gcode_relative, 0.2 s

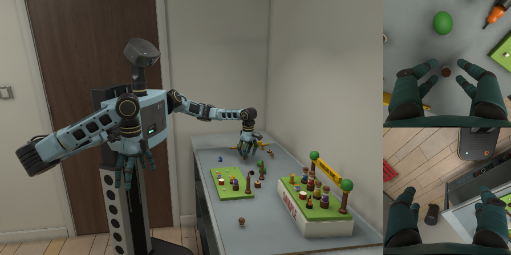R 279 -370 270, 0 0 -100, 0 100 0, 112, tips 19 -66 131, 19 66 131, -19 66 131, -19 -66 131. L 454 364 65, 0 0 -100, -46 -89 0, 35, tips 19 26 131, 19 -25 131, -19 -26 131, -19 26 131. Base. Camera 762 -957 652, -41 86 -30, 91 42 -5

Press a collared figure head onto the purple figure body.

T2 G91 G1 X0.0 Y0.0 Z0.0 A0.0 B0.0 C0.0 S35.1
